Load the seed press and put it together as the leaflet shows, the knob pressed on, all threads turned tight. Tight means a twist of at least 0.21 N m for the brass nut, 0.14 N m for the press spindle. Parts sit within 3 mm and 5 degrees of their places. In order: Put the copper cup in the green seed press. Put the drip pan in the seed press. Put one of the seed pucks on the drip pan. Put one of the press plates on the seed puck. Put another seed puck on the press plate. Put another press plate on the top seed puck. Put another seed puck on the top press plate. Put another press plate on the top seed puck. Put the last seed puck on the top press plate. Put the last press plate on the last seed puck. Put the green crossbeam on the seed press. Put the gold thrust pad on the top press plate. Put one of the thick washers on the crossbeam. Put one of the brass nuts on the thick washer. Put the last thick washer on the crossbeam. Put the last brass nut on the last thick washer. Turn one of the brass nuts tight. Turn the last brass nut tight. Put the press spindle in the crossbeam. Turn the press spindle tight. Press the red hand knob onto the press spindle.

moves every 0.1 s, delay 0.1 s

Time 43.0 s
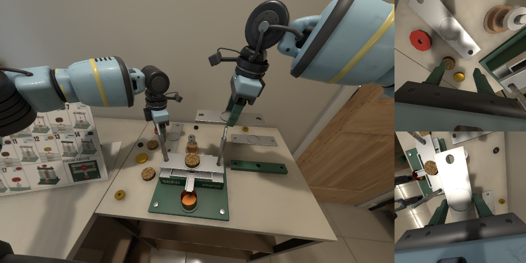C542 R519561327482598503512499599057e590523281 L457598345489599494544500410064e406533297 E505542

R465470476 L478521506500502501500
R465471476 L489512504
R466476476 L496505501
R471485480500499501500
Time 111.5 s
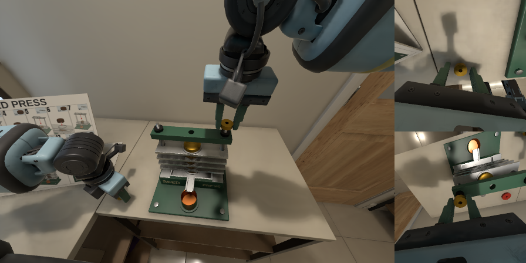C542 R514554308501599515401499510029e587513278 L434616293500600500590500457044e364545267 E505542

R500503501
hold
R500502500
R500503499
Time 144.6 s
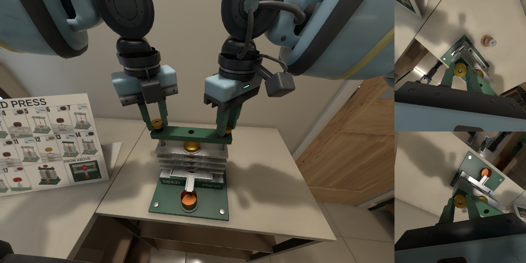C542 R514557308499600501422500438027e585520282 L471558313500600499588501548027e402504282 E505542

R499500500500550500500 L500500500500550500500
R499500500500552500500 L500500500500552500500
R499500500500552500500e499487494 L500500500500551500500
R499500500500552500500 L500500500500552500500e500507504
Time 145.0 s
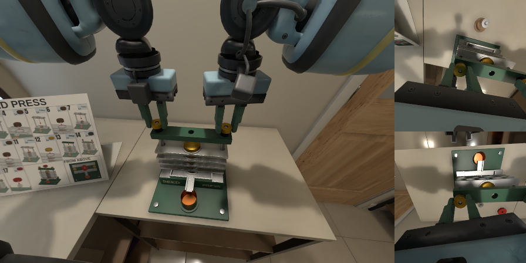C542 R514557308500600501400500501027e586516280 L471558313499600500598501482027e400511287 E505542

R499500500500552500500 L500500500499552500500
R499500500500552500500 L500500500499552500500e501507504
R499500500500552500500 L500500500499552500500
R499500500500552500500e498486492 L500500500500552499500
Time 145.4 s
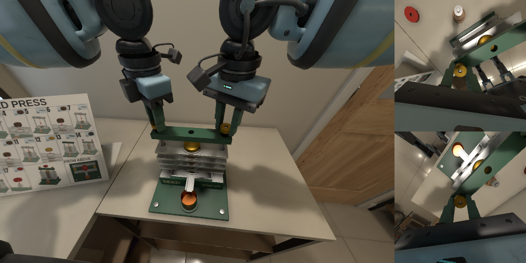C542 R514557308500600500430499571027e585510278 L472558313499600500557500418027e400515289 E505542

R499500500500552500500 L500499501500552499500
R499500500500551500500 L500499501499551500500e501508504
R499500500500551500500 L500499501499551500500
R499500500500552500500e496485491 L500499501500552500500
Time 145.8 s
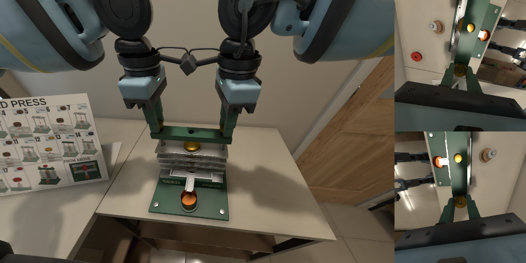C542 R514557308500600500501500600027e584504274 L472558313499600500483500402027e401519291 E505542

R499500500500552500500 L500499501500552500500
R500499500500552500500 L500499501500552500500e501504502
R500499500500551500500 L500499501500551500500e500500500
R500499500500550500500e496491493 L500499501499550500500e500495498
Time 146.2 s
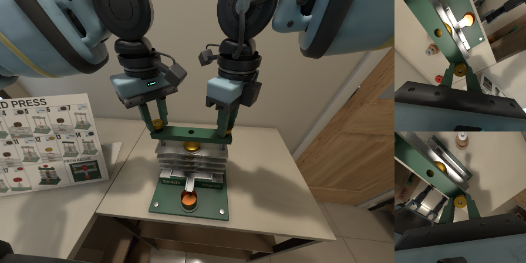C542 R514557308500600500571500570027e582498271 L472558313499600500418499443027e401523292 E505542

R500499500500549500500 L500499501499550500500
R500499500500549500500e500499499 L500499501500549500500e501503502
R499499500500550500500e501500501 L500499501500549500500e500496498
R500499499500550500500e500500500 L501499501500549499500e500496498
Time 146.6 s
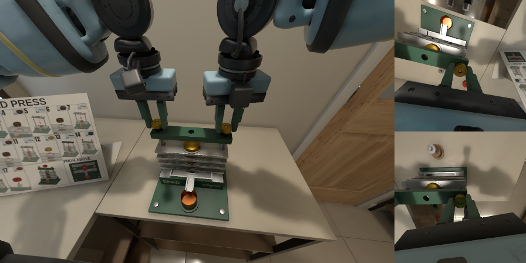C542 R514557308500600500600500503027e581495269 L472558312499600499401499514027e401523293 E505542

R499499499500549500500e500500500 L501499501500550499500
R499499499500549500500e500499499 L501499501500550499500
R499499499500538500500 L501499501500538499500
R499499500500518500500 L501499501500518499500
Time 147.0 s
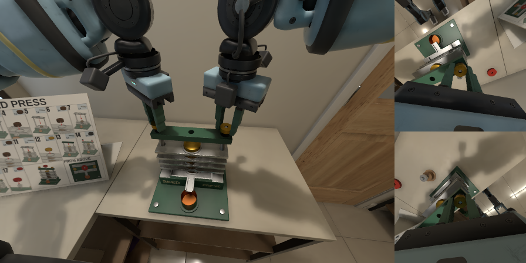C542 R514557308500600500575501434027e581495268 L471558312499600500437500578027e401524293 E505542

R499499500500505500500
hold
hold
R499499500500499500514 L501499501500500499514
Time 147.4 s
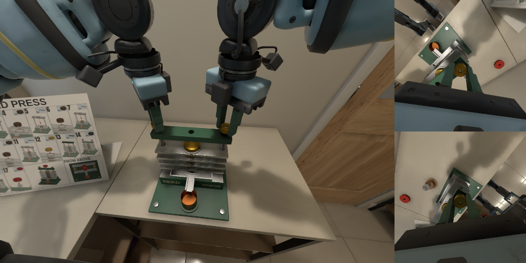C542 R514557308500600500563501422027e580494268 L471558313499600500451500587027e401525293 E505542

hold
hold
hold
R500500499500488500500e506512508 L500501499500488500500
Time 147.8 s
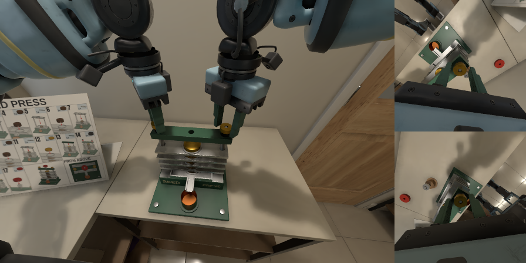C542 R514557308499600500563501422041e580494268 L472558313500600500451500587041e401525293 E505542

R500501499500469500500e513528519 L500501500500469500500
R501501501500456500500 L500500501500455500500
R501500502500451500500 L500499501500451500500e500489496
R500500500500450500500 L500500500500451500500
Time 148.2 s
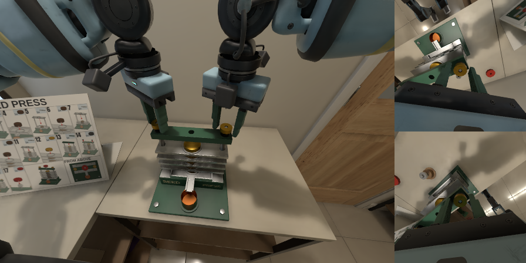C542 R514557308499600500588501453041e584503273 L472558313500600500421500561041e401523292 E505542

R499500499500451500500 L500500499500451500500e498490495
R500501500500451500500 L500500500499450500500
R500501500500451500500 L500499500500450500500e500489495
R500500500500451500500e501506503 L500500500500451501500
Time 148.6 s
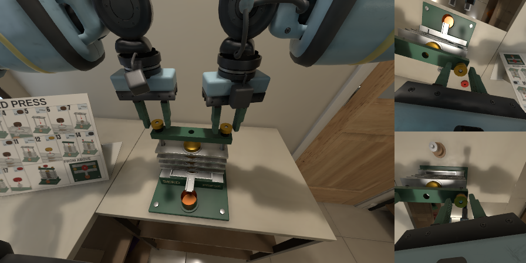C542 R514557308499600500597501526041e585509277 L472558313500600500400500490041e401519291 E505542

R500500500500451500500 L500500500500451500500
R500500500500451500500 L499500500500451500500e500490495
R500500500500450500500 L499500500500451500500
R500500500500451500500 L500500500500451500500e500489494
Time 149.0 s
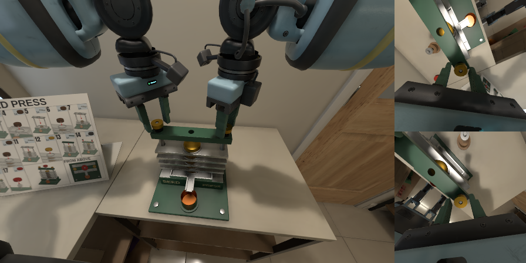C542 R514557308499600500553500585041e585513279 L472558313500600499433499425041e400514288 E505542

R500500499500451500500e500508504 L500500500500450500500
R500500499500462500500 L500500500500461500500
R500500500500481500500 L500500500500482500500
hold
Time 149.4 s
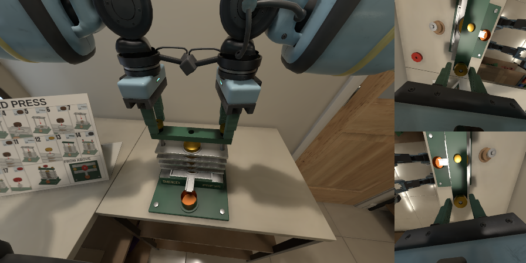C542 R514557308499600501488499599041e585517281 L472558313500600500496500400041e400510286 E505542

hold
R500499500500501500478 L500499500500500500478
hold
hold
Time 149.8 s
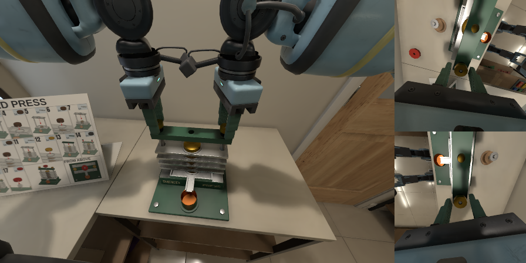C542 R514557308500600500484500599040e585517281 L471558313500600499500499400038e401510286 E505542

L500500501
hold
hold
R500501500500510500500 L500500501500511500500
R500501500500528500500 L500500501500529500500
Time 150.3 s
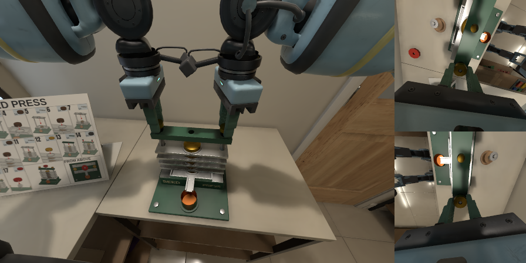C542 R514557308500600500486500599029e585517281 L472558313500600499498499400028e401510286 E505542

R500501500500541500500 L500500501500541500500e500508504
R500501500500545500500 L500500501500545500500
R500500500500546500500e499487494 L501500501500546500500
R500500500500546500500 L501500501500546500500
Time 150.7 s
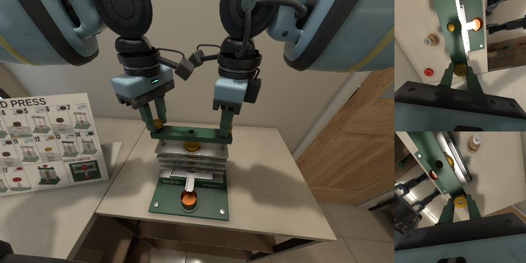C542 R514557308500600500545500590029e585514280 L471557312499600499441499419028e400513288 E505542

R500500499500546500500 L501500501500546499500e500510505
R500500499500545500500 L501500501500546499500
R499500499500535500500 L501500501500535500500e500506503
R499500500500517500500 L501500501500517500500
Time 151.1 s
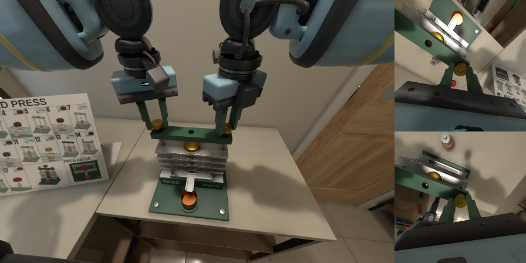C542 R514557308500600500591500542027e585509277 L471558313500600499404499473028e400518290 E505542

hold
hold
R499500500500520500500 L501500500500520499500
R499500500500536500500 L501500500500536499500e499506502
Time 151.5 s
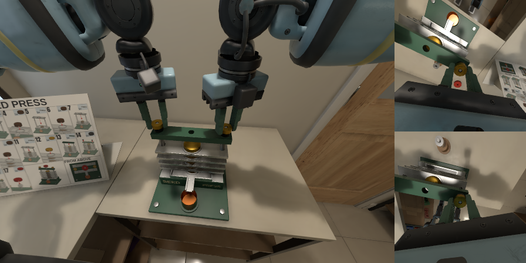C542 R514557308500600500595500532027e585508277 L471558313499600499401499485027e401519291 E505542

R499500500500527500500 L501500500500527500500
R499500500500511500500
hold
hold
